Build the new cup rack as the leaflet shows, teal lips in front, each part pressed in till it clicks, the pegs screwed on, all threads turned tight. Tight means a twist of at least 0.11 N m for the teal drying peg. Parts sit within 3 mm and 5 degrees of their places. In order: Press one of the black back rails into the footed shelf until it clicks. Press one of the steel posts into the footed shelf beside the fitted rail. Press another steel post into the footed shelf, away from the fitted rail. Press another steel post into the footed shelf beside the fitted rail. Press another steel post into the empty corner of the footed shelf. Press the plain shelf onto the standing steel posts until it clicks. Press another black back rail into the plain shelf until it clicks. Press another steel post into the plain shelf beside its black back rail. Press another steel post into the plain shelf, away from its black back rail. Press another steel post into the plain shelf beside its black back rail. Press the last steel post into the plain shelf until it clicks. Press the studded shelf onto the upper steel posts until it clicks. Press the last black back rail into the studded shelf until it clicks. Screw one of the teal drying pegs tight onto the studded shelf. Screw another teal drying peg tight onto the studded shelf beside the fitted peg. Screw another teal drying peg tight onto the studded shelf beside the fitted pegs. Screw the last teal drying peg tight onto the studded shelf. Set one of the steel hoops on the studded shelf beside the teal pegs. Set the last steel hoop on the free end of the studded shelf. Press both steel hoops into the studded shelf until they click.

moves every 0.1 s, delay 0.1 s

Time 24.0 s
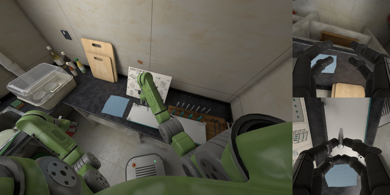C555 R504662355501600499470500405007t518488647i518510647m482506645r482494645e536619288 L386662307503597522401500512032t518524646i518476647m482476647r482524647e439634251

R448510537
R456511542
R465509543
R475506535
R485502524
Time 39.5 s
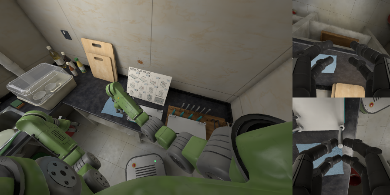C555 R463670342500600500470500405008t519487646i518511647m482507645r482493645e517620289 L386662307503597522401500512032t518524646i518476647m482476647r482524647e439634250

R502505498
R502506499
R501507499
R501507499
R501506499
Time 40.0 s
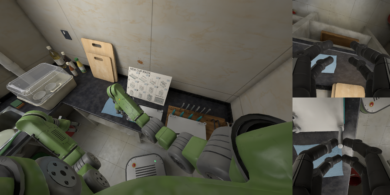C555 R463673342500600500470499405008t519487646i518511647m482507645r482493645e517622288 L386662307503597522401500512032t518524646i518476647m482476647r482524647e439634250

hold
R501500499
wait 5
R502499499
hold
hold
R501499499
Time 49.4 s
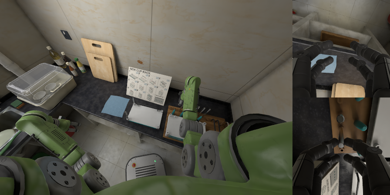C555 R585677362500600500470500405009t519487647i518512648m482512646r482490646e564625289 L386662307503597522401500512032t518524646i518476647m482476647r482524647e439634250

Rt500511495i500484493m500488495r500513494
Ri500485493
Rt500510496i500486494r500508496
R500495499t500509497i500487495m500494498r500506497
R500490499i500488495
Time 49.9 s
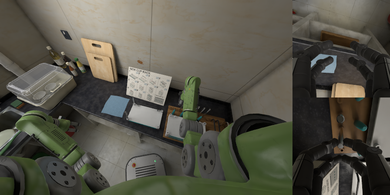C555 R585677362500600500470500405007t519488646i518511646m482507644r482495644e564625289 L386662307503597522401500512032t518524646i518476647m482476647r482524647e439634250

R500486499t500508497i500489495m500495498r500505498
R499484499
R493485499m500496498r500504498
R483487500t500507497i500489496
R466491500
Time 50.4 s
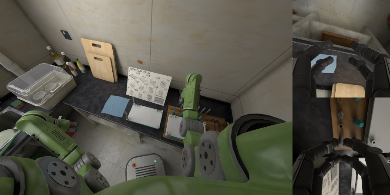C555 R583670362500600500470500405007t519488647i518511646m482507644r482495644e564623289 L386662307503597522401500512032t518524646i518476647m482476647r482524647e438634250

R451494499
R442497496
R440499493
R443500490
R451500490
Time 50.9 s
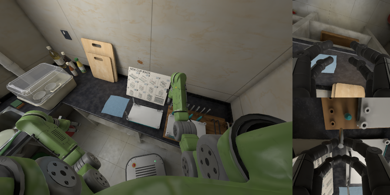C555 R556668361501600500470500405007t519488647i518511647m482507644r482495644e555624287 L386662307503597522401500512032t518524646i518476647m482476647r482524647e439634250

R463501492
R475501496
R488501498
R497500499
hold
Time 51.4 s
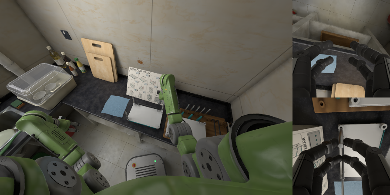C555 R541669359501600500470500405007t519488647i518511647m482507644r482495644e550625285 L386662307503597522401500512032t518524646i518476647m482476647r482524647e439634250

hold
hold
hold
R501499499
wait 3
R501502499
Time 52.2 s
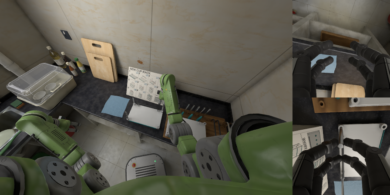C555 R541669359500600500470500405007t519488647i518511647m482507644r482495644e550625285 L386662307503597522401500512032t518524646i518476647m482476647r482524647e439634250

R501504498
R501505498501501500500
R501505499
R501506499
R500507499
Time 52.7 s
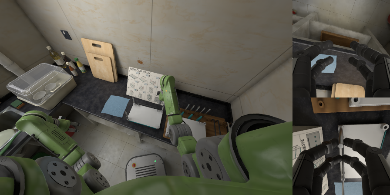C555 R542671359500600501469501405007t519488647i518511647m482507644r482495644e550627284 L386662307503597522401500512032t518524646i518476647m482476647r482524647e439634250

R500507499
R501506499
R501503499
R501501499
hold
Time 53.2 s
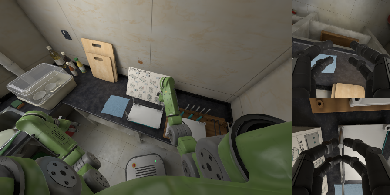C555 R542674359500600501469501405007t519488647i518511647m482507644r482495644e550628283 L386662307503597522401500512032t518524646i518476647m482476647r482524647e439634250

hold
Rt500504498i500495498m500498499r500502499
Rt500501500i500499500m500499500r500501500
Rt500499500i500501500m500501500r500499500
Rt500498500i500502500m500502500r500498500
Rt500498500i500502500m500503500r500497500
Rt500497500i500503500m500503500r500497500
Ri500504500m500503501r500495501
Rm500504501r500494501
Rm500505502r500494502
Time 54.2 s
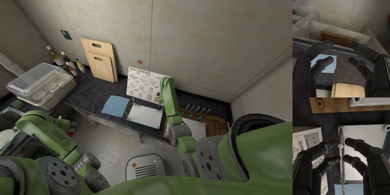C555 R542674359500600501469501405015t519484647i518515647m482511644r482491645e550628283 L386662307503597522401500512032t518524646i518476647m482476647r482524647e439634250

Rr500495502
R500496499m500503501
R500489500
R501485500r500499500
R501486500r500499500
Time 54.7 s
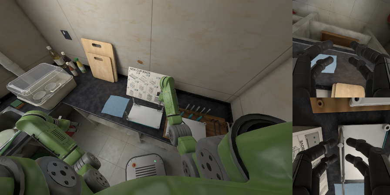C555 R541673359500600501469501405018t519484647i518517647m482516646r482484647e550627284 L386662307503597522401500512032t518524646i518476647m482476647r482524647e439634250

R500490500499500500500
hold
hold
R501500499
hold
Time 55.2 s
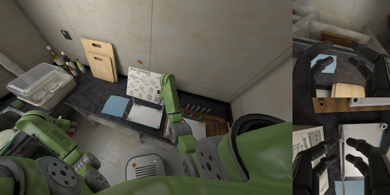C555 R541669359500600500469500405018t519484647i518517647m482516646r482483647e550625285 L386662307503597522401500512032t518524646i518476647m482476647r482524647e439634250

Rt500506500i500494500m500496501r500506500
hold
Rt500506500i500494500m500495500
Rt500506500i500493500m500494500r500506500
Rt500506500i500494500m500494500r500506500
R501502499t500505500i500493500m500494500r500506500
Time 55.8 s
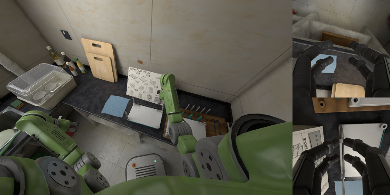C555 R541669359500600500469500405005t519491647i518511647m482511647r482489647e550625285 L386662307503597522401500512032t518524646i518476647m482476647r482524647e439634250

R501505499t500501499i500497499m500498499r500502499
R501506499t500511494i500483491m500484492r500516492
R501508498t500526485i500465476m500465477r500535477
R501510498t500537473i500452458m500453459r500547459
R501513498t500538471i500451454m500452456r500547456
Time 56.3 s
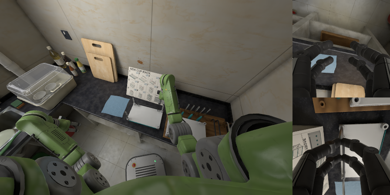C555 R542670360501600501469501405000t519494646i518506647m482506646r482495646e550626286 L386662307503597522401500512032t518524646i518476647m482476647r482524647e439634251

R501515498
R501515498i500450454m500453457
hold
hold
R502498498t500533475i500454460m500457463r500542463
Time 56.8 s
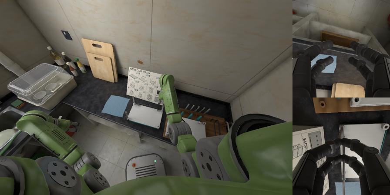C555 R542670361502600501469502405000t519495646i518507647m482505645r482496645e550626287 L386662308503597523401500512032t518524646i518476647m482476647r482524647e439635252

R506483498t500514490i500475483m500478485r500522485
R520479501500499502500t500489500i500506498m500508499r500491499
R536485499t500478502i500519500m500520501r500479501
R553495497
R563501497500500501500
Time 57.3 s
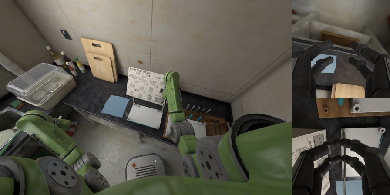C555 R549664359500600500470500405006t519487645i518509645m482510645r482490644e552623284 L386662307503598522401500512032t518524646i518476647m482476647r482524647e439634250

R567505499
R566506501
R563507502499499500500
R557506502
R544504500
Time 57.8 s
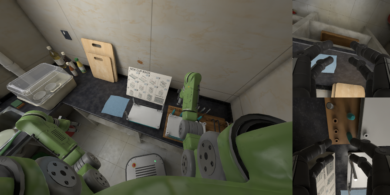C555 R581666359498600499470499404034t519475646i518525646m482525646r482475646e563622287 L386662307503597522401500512032t518524646i518476647m482476647r482524647e438634251

R529502499
R514500498
hold
R500499499
hold
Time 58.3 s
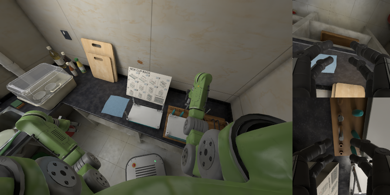C555 R595668359498600499471498404034t519475646i518525646m482525646r482475646e568620289 L386662307503597522401500512032t518524646i518476647m482476647r482524647e438634250

hold
R500500499
hold
R499500499
R499500499
hold
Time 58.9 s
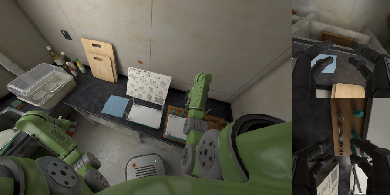C555 R595668359499600499471499404034t519475646i518525646m482525646r482475646e568621289 L386662307503597522401500512032t518524646i518476647m482476647r482524647e438634250

hold
R500507499t500505500i500496500m500495500r500505500
R499513500501501499500
R499516500t500505500i500496500m500495500
R499515499t500505500i500496500m500495500r500505500
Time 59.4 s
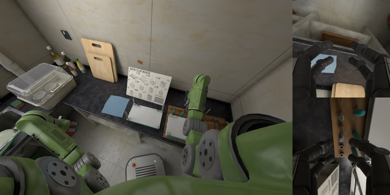C555 R595672359499600499470499405027t519479646i518522646m482521647r482479646e568622289 L386662307503597522401500512032t518524646i518476647m482476647r482524647e439634250

R500513499t500505500i500496500m500495500r500505500
R500510499t500505500i500496500m500495500
R501506499t500505500i500496500m500495500r500505500
Rt500505500i500496500m500495500r500505500
Rt500505500i500496500m500495500r500505500
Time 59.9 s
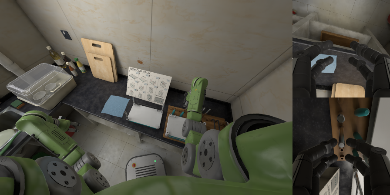C555 R595677359500600500470499405014t519487646i518516646m482514647r482485647e568625288 L386662307503597522401500512032t518524646i518476647m482476647r482524647e439634250

Ri500496500m500496500r500505500
Rt499500500i500499500m500499500r500501500
Rt500504498i500494498m500495498r500505498
Rt500508496i500489495m500490495r500509495
Rt500511495i500485493m500487493r500513493
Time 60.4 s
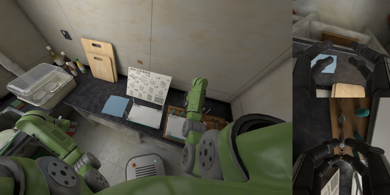C555 R595677359500600500470500405009t518489646i518514647m482509646r482491646e568625288 L386662307503597522401500512032t518524646i518476647m482476647r482524647e439634250

Ri500486494m500490495r500510495
Rm500491496
hold
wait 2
R500494499
R500488499t500508497i500488496m500493498r500507498
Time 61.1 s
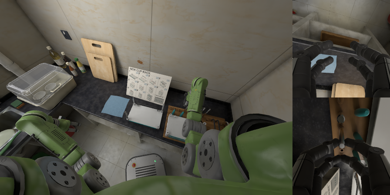C555 R595677359500600500470499405007t518490646i518513646m482506644r482494644e568625288 L386662307503597522401500512032t518524646i518476647m482476647r482524647e439634250

R499483499i500489496m500494498r500506498
R497481500t500507497
R484481505i500490496
R468483509m500495497r500505497
R449485509m500495498r500505498
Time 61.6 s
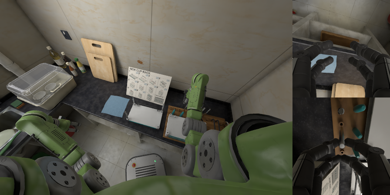C555 R590669361500600500470500405007t518490646i518513646m482506645r482494644e567622289 L386662307503597522401500512032t518524646i518476647m482476647r482524647e438634251

R437487504
R432490492t500506497i499490496
R435493479i499490497
R441498464i499491497
R448502453
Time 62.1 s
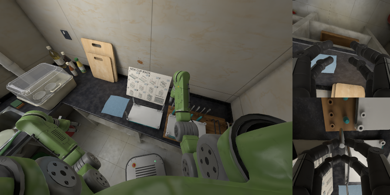C555 R559664358500600500470500405007t518490646i518513646m482506645r482494644e556622285 L386662307503597522401500512032t518524646i518476647m482476647r482524647e439634250

R455505445e491506451 Le499501501
R461507442e496506449
R465509443e501508452
R468510448e504508459
R475508460
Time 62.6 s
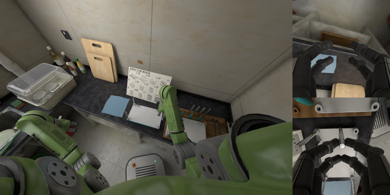C555 R536667331500600501470501405008t518490646i518513646m482506645r482494644e552627261 L386662307503597522401500512032t518524646i518476647m482476647r482524647e439635251

R482506473t500506498i499491496
R491504485i499490496
Ri499491496
Ri499491497
Ri499491497
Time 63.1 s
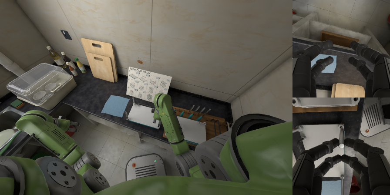C555 R529669321500600500470500405008t518490646i518513646m482506645r482494644e554629252 L386662307503597522401500512032t518524646i518476647m482476647r482524647e438635251

Ri499491497
Ri499491496
R501499499i498491496
Ri498491496
Ri498491497
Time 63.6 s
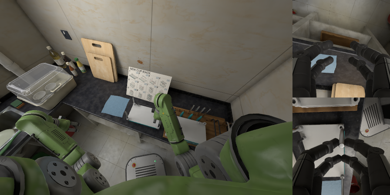C555 R529669321500600500470500405007t518490646i518513646m482506645r482494644e554628252 L386662307503597522401500512032t518524646i518476647m482476647r482524647e439635251

Ri498491497
Ri498491497
Ri498491496
R501500499i498491496
R501503500501500500500i498491496
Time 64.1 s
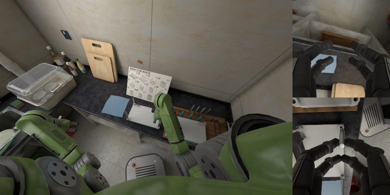C555 R529669321500600500470500405008t518490646i518513646m482506645r482494644e554628252 L386662307503597522401500512032t518524646i518476647m482476647r482524647e439635251

R501505500i498491497
R501506499i498491497
R501506499i498491497
R501507499i498491497
R501507499i498491497
